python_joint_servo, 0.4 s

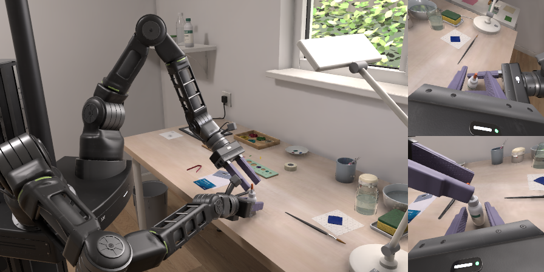R joints 39 105 63 101 47 -20 16, 544 210 34, 37 84 -39, 91 -41 0, 45. L joints -17 26 -40 134 118 39 19, 540 207 108, 69 -37 -62, -47 -88 0, 44. Torso joints 513. Camera 653 -858 636, -22 92 -33, 97 23 -3
right.servo_j([0.679, 1.831, 1.098, 1.759, 0.826, -0.351, 0.275])
right.gripper.move(0.045)
left.servo_j([-0.288, 0.455, -0.699, 2.337, 2.062, 0.677, 0.337])
left.gripper.move(0.044)
torso.move(0.513)

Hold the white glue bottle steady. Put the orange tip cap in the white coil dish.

right.servo_j([0.679, 1.829, 1.097, 1.760, 0.829, -0.351, 0.275])
right.gripper.move(0.025)
left.servo_j([-0.288, 0.453, -0.699, 2.337, 2.057, 0.675, 0.341])
left.gripper.move(0.004)
